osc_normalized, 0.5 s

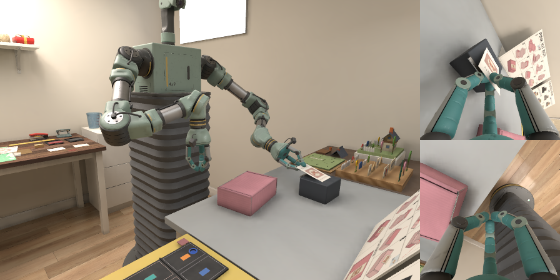R 379 -126 928, 3 2 -100, -100 -9 -4, 5, tips 0 -10 147, 9 5 147, -9 5 147. L 606 238 902, 94 -6 -34, 34 -2 94, 0, tips 0 7 146, 6 -3 146, -4 -3 146. Base. Camera 1034 -722 1236, -69 69 -22, 70 71 1

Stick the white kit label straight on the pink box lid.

[0.000, 0.000, 0.000, 0.000, 0.000, 0.000, 0.93, 0.000, 0.000, 0.000, 0.000, 0.000, 0.000, 0.000, 0.000, 0.000, -0.085, 0.007, 0.310, 0.000, 0.000, 0.000, 0.52, 0.000, 0.000, 0.000, 0.000, 0.000, 0.000, 0.000, 0.000, 0.000, 0.000, 0.000, 0.000]
